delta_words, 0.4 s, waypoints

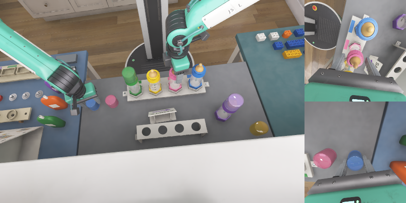R -330 646 274, 0 100 0, -94 0 -35, 46. L 40 539 344, 0 100 0, 24 0 -97, 65. Base. Camera 672, -9 92 39, 100 9 0

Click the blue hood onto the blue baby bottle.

R right 0 close 6 L right 1 up 4 away 1 ccw 28 B500500500
